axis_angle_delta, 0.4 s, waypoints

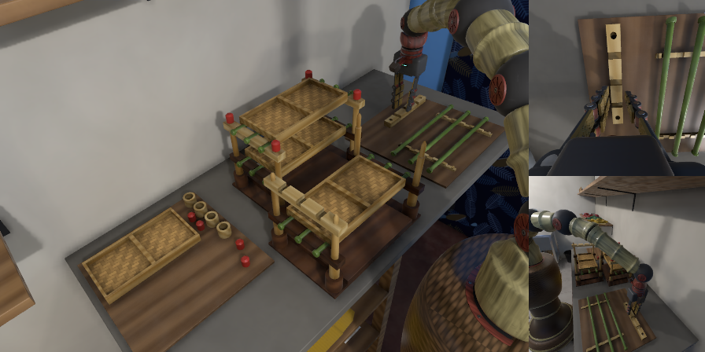R 625 -553 61, 0 0 -100, -100 -1 0, 32. Base. Camera 25 516 811, 60 -44 -67, -66 -74 -10

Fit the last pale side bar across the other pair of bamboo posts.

position: 0.0 0.2 0.0
base: 0.0 0.0 0.0
